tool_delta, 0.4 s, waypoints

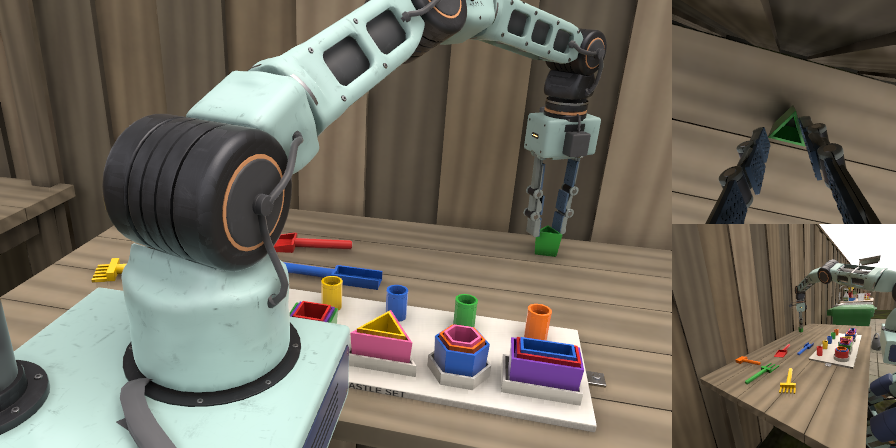R 364 381 922, 0 100 0, 97 0 25, 37. Base. Camera 1202, 0 39 92, 100 -1 0

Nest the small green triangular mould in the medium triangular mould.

R500500483500500500495 B500500500
